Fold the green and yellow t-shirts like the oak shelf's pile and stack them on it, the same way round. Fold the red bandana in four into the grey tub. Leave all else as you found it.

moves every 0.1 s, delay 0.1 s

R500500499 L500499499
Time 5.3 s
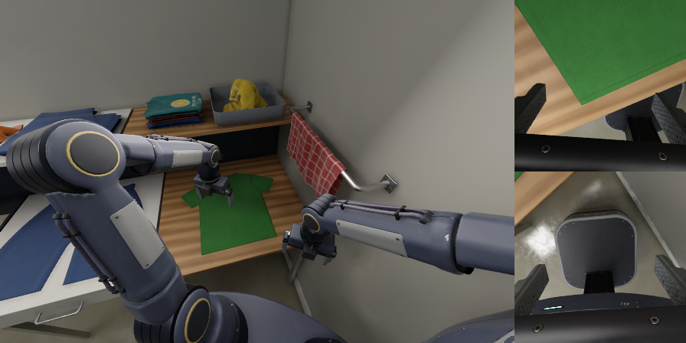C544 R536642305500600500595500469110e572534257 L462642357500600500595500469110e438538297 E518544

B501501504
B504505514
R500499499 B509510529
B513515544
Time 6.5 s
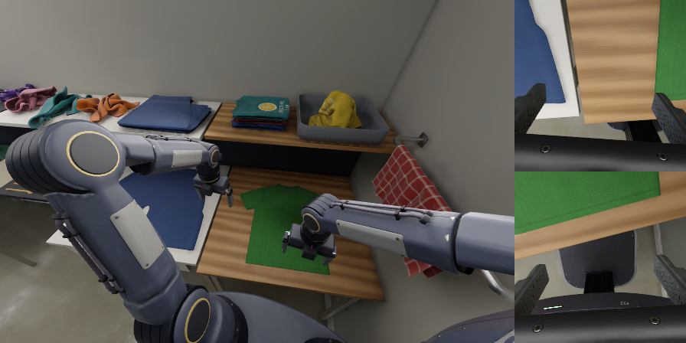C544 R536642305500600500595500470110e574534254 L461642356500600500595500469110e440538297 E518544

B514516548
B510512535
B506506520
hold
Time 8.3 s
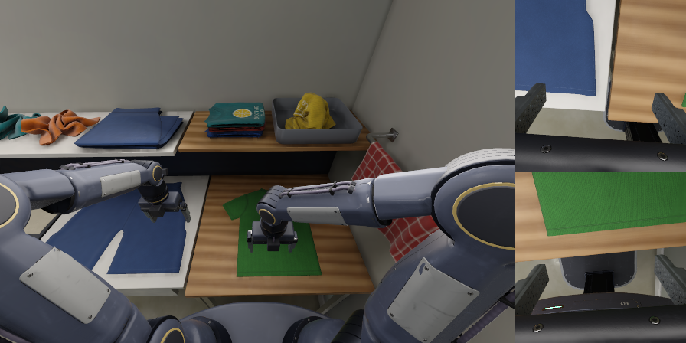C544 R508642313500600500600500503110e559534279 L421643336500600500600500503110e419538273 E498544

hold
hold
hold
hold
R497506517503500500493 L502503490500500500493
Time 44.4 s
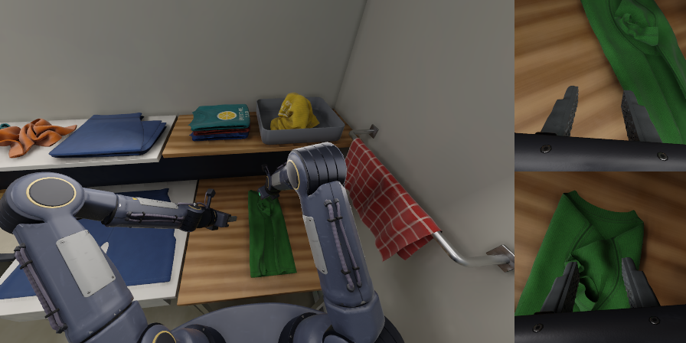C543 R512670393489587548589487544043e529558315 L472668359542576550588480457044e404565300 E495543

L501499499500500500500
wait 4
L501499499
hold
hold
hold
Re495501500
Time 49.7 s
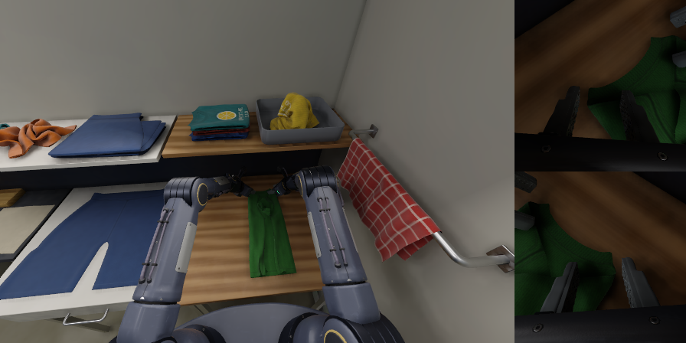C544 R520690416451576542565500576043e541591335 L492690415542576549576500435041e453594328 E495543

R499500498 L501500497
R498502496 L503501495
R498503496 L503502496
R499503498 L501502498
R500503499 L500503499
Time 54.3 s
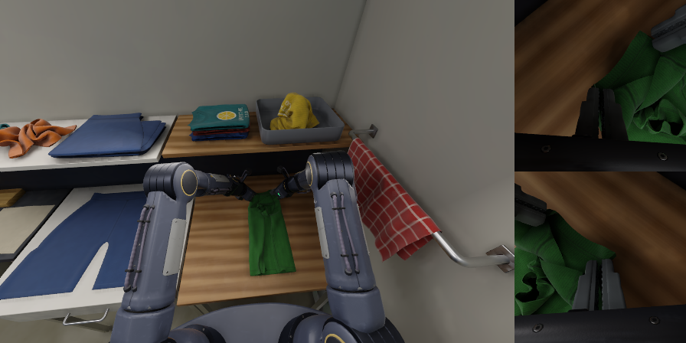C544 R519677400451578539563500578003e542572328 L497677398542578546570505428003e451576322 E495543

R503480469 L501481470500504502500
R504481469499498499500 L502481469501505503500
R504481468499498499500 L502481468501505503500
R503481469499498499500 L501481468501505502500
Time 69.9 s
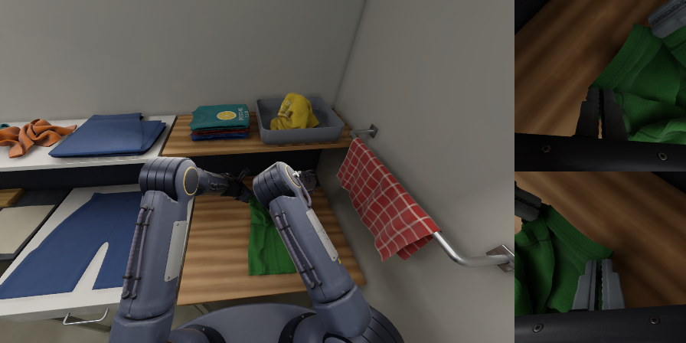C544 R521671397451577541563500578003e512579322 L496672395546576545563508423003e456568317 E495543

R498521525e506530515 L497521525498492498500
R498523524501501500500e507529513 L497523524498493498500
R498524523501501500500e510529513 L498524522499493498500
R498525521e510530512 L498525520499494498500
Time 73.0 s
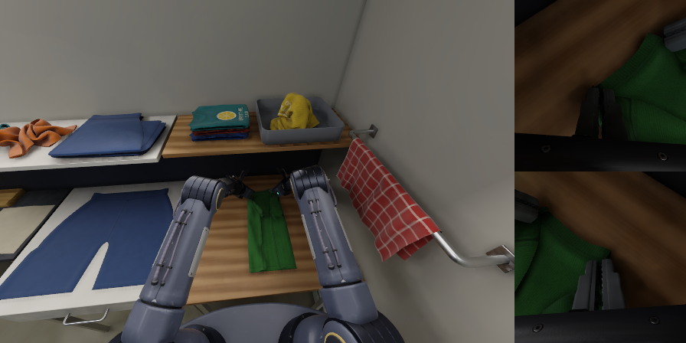C544 R520691415451577542565499576003e536591335 L494691413542577549576500435003e464592327 E495543

R502500502500500500516 L497500502500500500516
R503500503 L496500502
R504500504500500500507 L496500503
R506500507 L493500506501500500503
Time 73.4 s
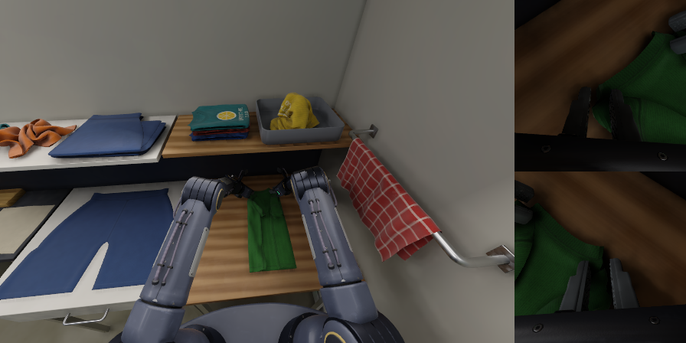C544 R521691416451577542565500576022e537592335 L492691414542577548576500435019e464594327 E495543

R507499510 L491500509501500500505
R509500512 L489499510
R510498510500501500506 L487498508500500500504
R513489500500502500500 L486489498
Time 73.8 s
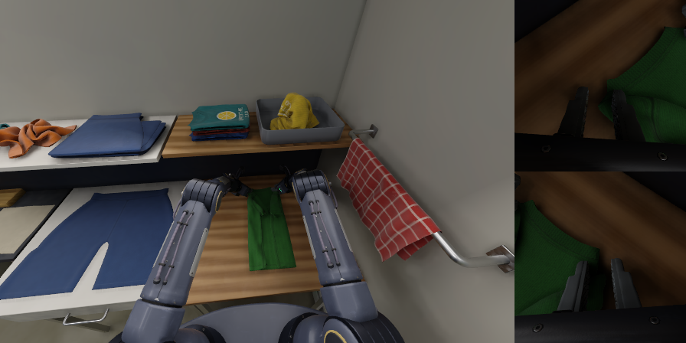C544 R524691420451577542565500576022e538596336 L489692418542577549576500435024e463597328 E495543

R515479488500504500503 L486478486500500500503
R514472479499505499500 L487471477499500500500
R511472473498505497500 L488471471498500501500
R508475471496504496500 L489474469497500502500e494462485
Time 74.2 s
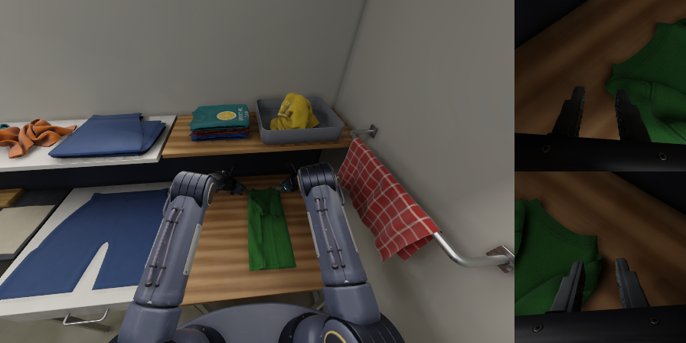C544 R530683416454577544569500572031e540588334 L483683412541577548576500435031e459587326 E495543

R507479469494504495504 L490477467496500503504
R506481466493504494500 L490480465496501504500
R505482464494503494500 L491482463496501504500
R505484461494503494500 L492483460496500504500
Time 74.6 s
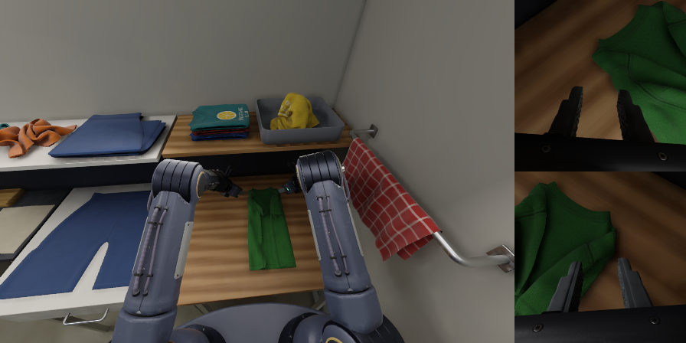C544 R533675405462583541573500569035e536572327 L479675401539581545576500435035e458571319 E495543

R505487460493504494505e482476480 L493485459496500503505
R505490457493504494500e480479479 L494488456496500503500
R503492458494503494500 L495491457496500503500
R502496472496502496500 L497495472497500502500
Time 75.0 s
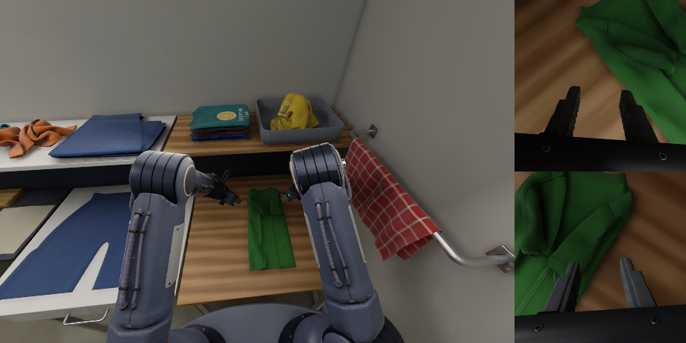C543 R535670386472590534577500564040e530561318 L476668381534585540576500435040e458558310 E495543

L499498489
L500501499
hold
hold
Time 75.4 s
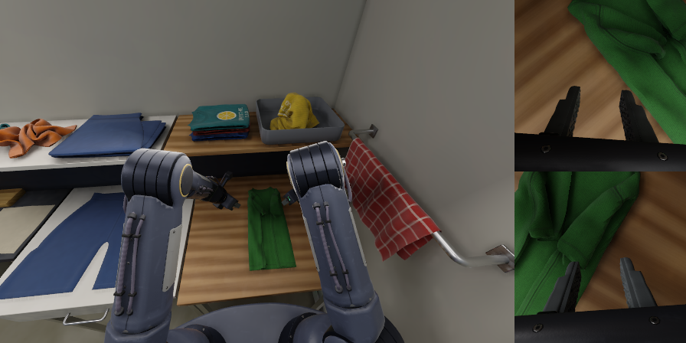C544 R535669381475591532578500563040e528558314 L475668377533586538576500435040e458555306 E495543

hold
R500499498 L501499499
L501498499
hold
R499499499
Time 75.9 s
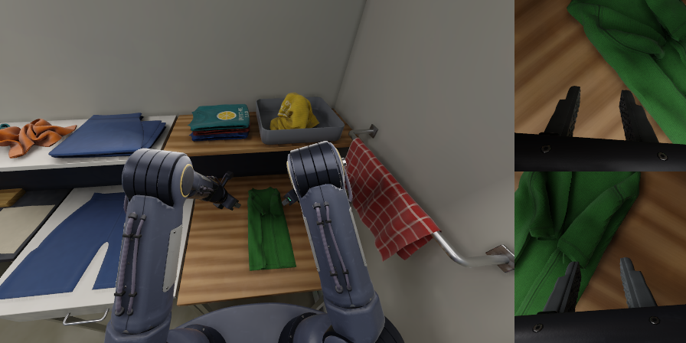C543 R535669381474591532577500563040e528558314 L476667377533586538576500435040e458555306 E495543

hold
hold
L501500499
L503502498501501500500
L506505495501503501500
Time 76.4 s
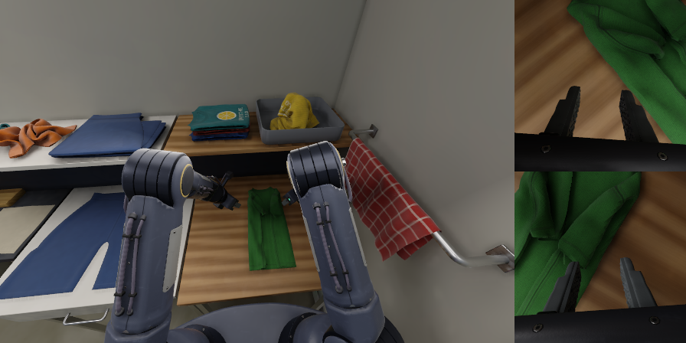C543 R535669381474591532577500563040e528558314 L476667377533586538576500435040e458555306 E495543

L510509492502504501500
L514513488503505502500
L516516483504507503500
L518518478503509504500
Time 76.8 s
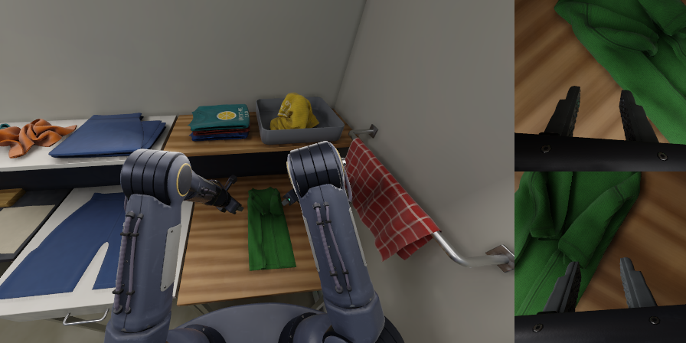C543 R535669381474591532577500563040e528558314 L480671374534586539572503431040e456556307 E495543

L519520472502510506500e488508508
L519520465500511508500e489508508
L518519458499513509500e487508508
L516516454497515509500e486508507
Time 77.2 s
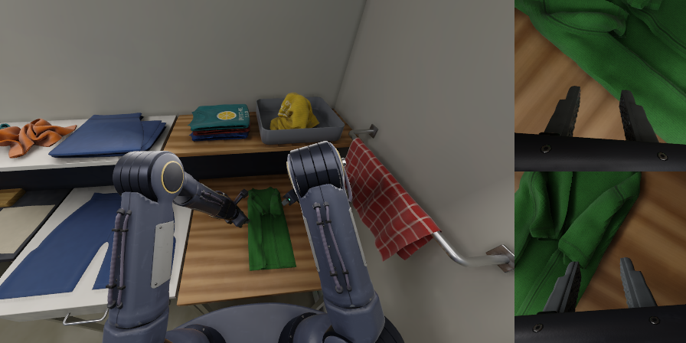C543 R535669381474591532577500563040e528558314 L488679363532588536561510422040e450558310 E495543

L515514448495517509500e486509507
L513510445492519509500e486508506
L511507444492520509500e485509506
L508503448492519507500
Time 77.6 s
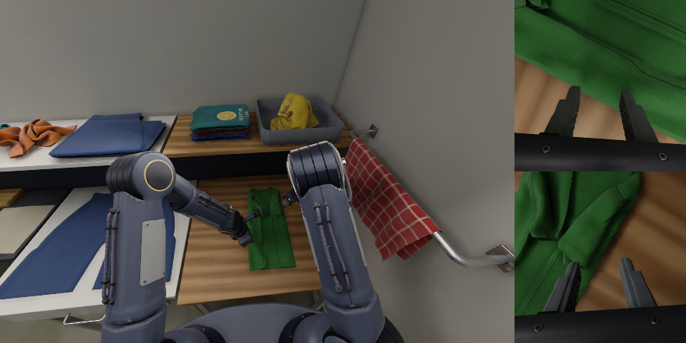C543 R535669381474591532577500563040e528558314 L494685343527594523540511409040e444561313 E495543

L506500454492517506500
L504498460492515504500
L502498470494512503500
L501498481497508501500
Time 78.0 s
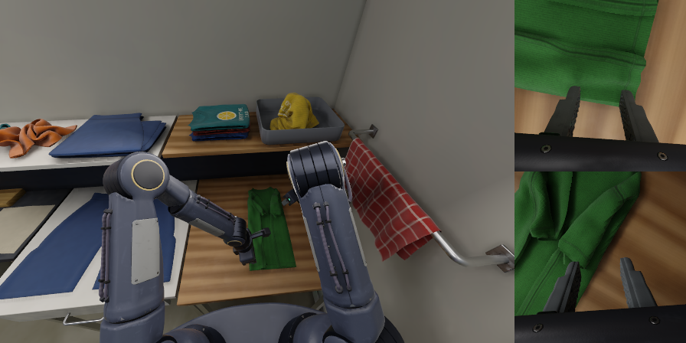C543 R535669381474591532577500563040e528558314 L496686326522597508518504402040e440564314 E495543

L501499490498504501500
L500499497
L500500499500500500500
hold
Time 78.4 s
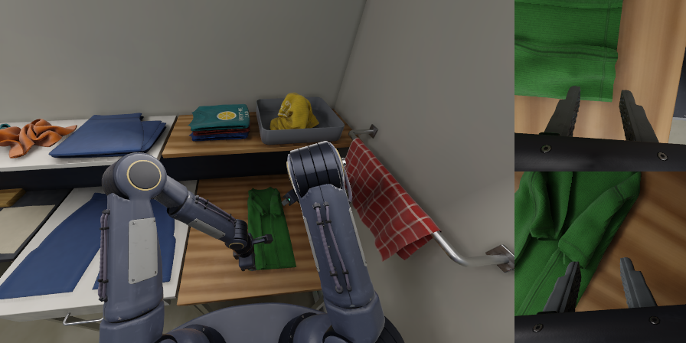C543 R535669381474591532577500563040e528558314 L497685319520598501508500400040e438565315 E495543

hold
R501499496499503500500
R501499491497509500500
R501499487495513501500
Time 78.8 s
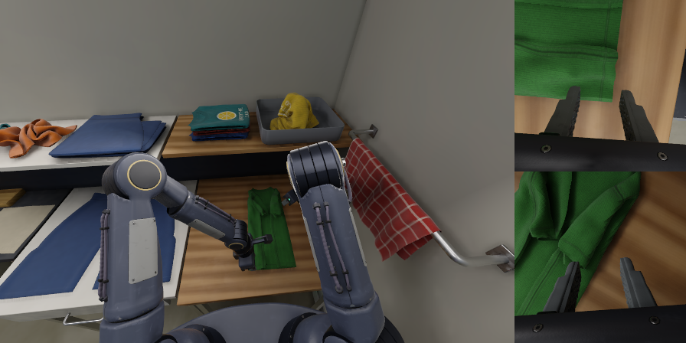C543 R535669381475591532578500562040e527558314 L497685319521598502508500400040e439564315 E495543

R500499486494514501500
R501500486494514501500
R501500486494513500500
R501501485494514500500e483503494
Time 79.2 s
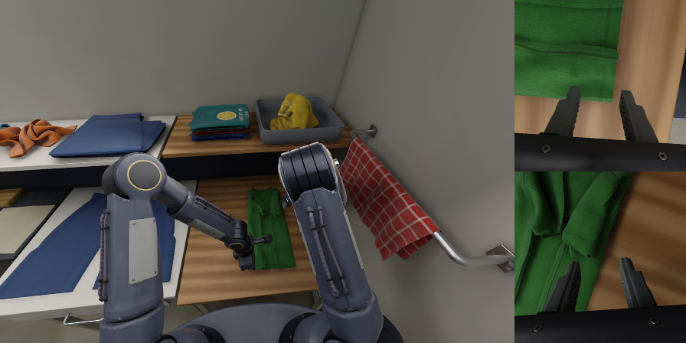C543 R536669376479593529588505548040e523557311 L497685319521598502508500400040e439564315 E495543

R500501486495514500500e483503494
R500500486495514501500e485503495 L500500500
R501500486494514501500
R501501486494514501500
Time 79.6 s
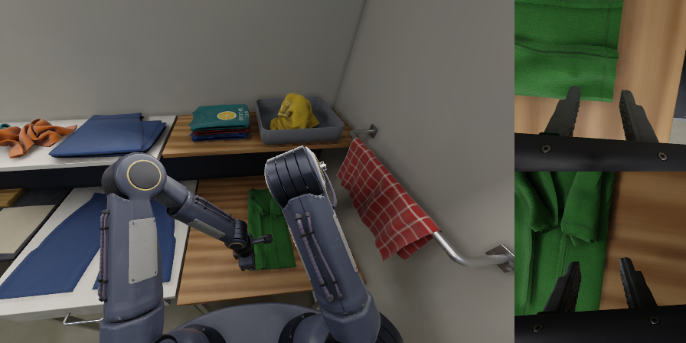C543 R536669370484596525596509526040e517557309 L497685319521598502508500400040e439564315 E495543

R501501486495513500500 L500500499
R501501485495513500500
R500501486494513501500 L500501499
R500501486494514501500
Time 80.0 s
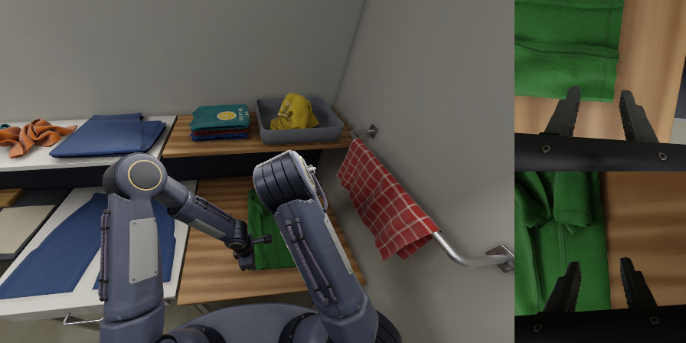C543 R536670365488597521599511509040e512558306 L497685319521598502508500400040e439565315 E495543

R501501486494514500500
R501501485494514500500e487507496 L500500499
R500502486495514501500e488507497
R500502486495514501500 L501501499
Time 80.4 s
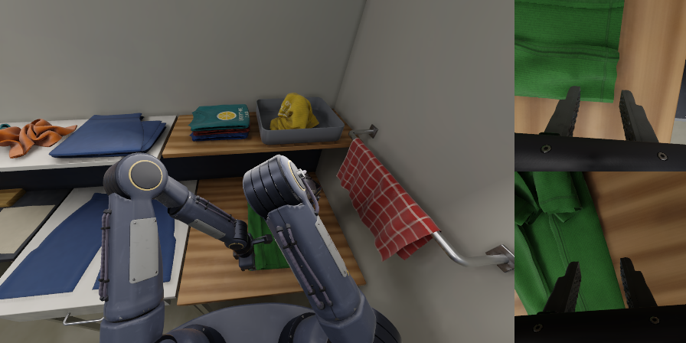C543 R537671359491599513598511485040e507560305 L497686319521598502508500400040e439565315 E495543

R501502486494514501500
R501502486494513500500 L500501499
R500501486495513500497 L500501499500500500497
R500502486495513501497 L500501499
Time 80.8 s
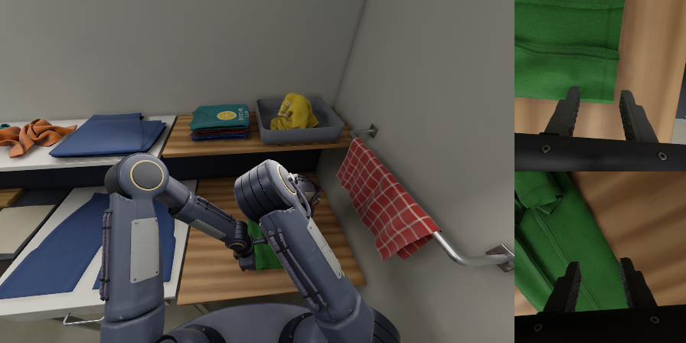C543 R537672354492599507593510465040e504562304 L497686319521598502508500400040e439565315 E495543

R500502486494514501500
R501503485494514501500 L500501499
R500502485494514500500e492507500 L500501499
R500502485494514500500e493508501 L501501499
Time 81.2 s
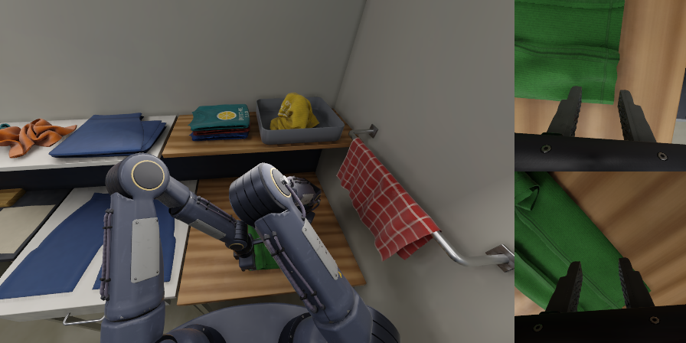C543 R537673348492600501584508446037e502563303 L497687319521598502508500400037e440565315 E495543

R500503486494514501500e494507501
R500503486495514501500 L501501499
R500503486495513501500 L500501499
R500503485495513501500 L500501499
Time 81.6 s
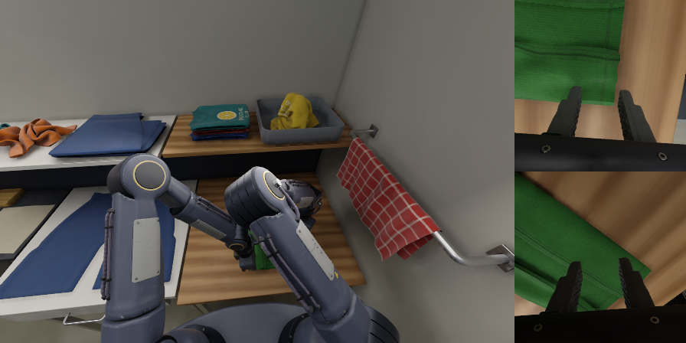C543 R537674342490599494571503430037e499565303 L497687320521598502508500400037e440566316 E495543

R500505485496514502500 L500501499
R499506486498514503500 L501501499
R499507486499514504500 L501501499
R498509485498515504500e504502507 L502502499
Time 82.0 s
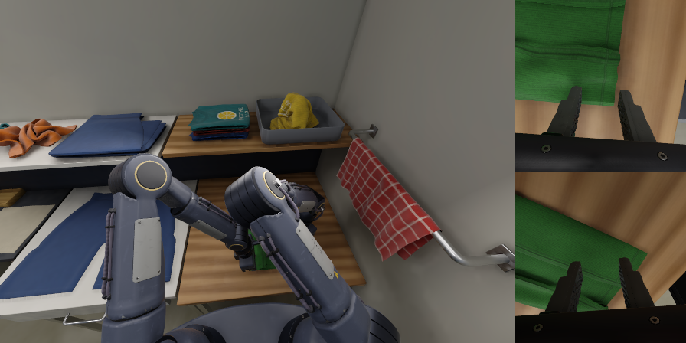C543 R536676337486599491556501417037e500566304 L497688319521598501508500400037e441566316 E495543

R498511485498515504500e504504508 L502502499
R497513485499514504500e505505509 L501502500
R497514485499514504500e506505510 L501502500
R496514485498515504500 L502503499
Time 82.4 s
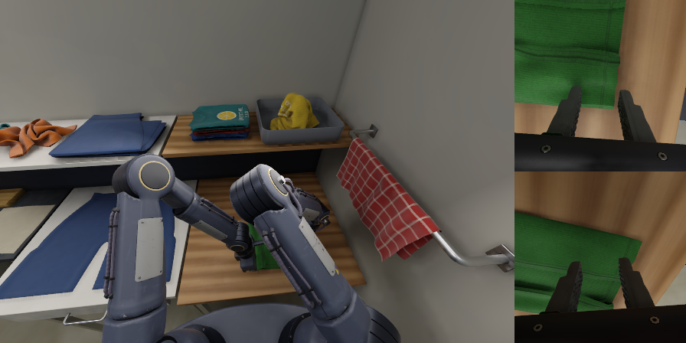C543 R535680332480598492540501408037e502567307 L498689319521598501508500400037e442567317 E495543

R496515485498514504500 L502503499
R496516485499514504500 L501503499
R496515485499514504500 L501502499
R497511488499511503500 L501502499
